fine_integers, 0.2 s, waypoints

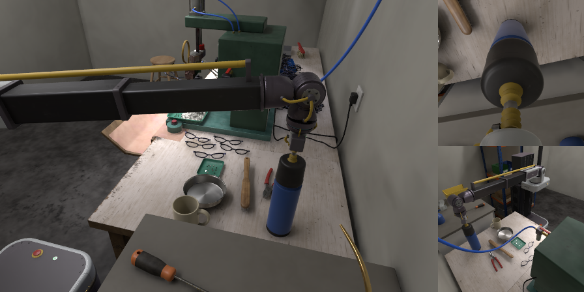R 227 -1020 269, 0 0 -100, 0 -100 0, 40. Camera -388 -963 700, 81 19 -56, 24 -97 3
22746,-101965,26873,31413,-9,5,4000

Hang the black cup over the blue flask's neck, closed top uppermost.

22745,-101980,27152,31416,-11,0,4000
